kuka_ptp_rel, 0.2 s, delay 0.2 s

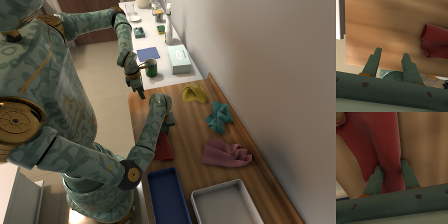R joints 52 16 -65 92 90 -122 13, 434 -53 17, -1 1 -100, 100 4 -1, 35. L joints 87 41 -101 129 93 -99 122, 373 142 103, 19 1 -98, 0 -100 -1, 41. Torso joints 357. Base. Camera 371 -551 767, 12 63 -77, 98 -20 -1

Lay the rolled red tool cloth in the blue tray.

R: GRIP(31.7)
